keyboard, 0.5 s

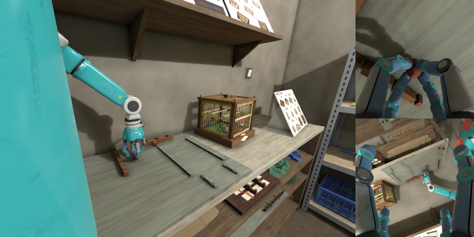R 355 -80 -92, -48 77 42, -71 -62 33, 126, tips 0 -73 123, 72 0 123, 0 72 123, -72 0 123. L -180 311 530, 0 100 0, 83 0 56, 15, tips 0 12 122, 14 0 122, 0 -16 123, -15 0 122. Base. Head 55 16. Camera 354, 0 28 96, 100 0 0

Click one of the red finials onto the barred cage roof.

L> d16 r54 w9 x15
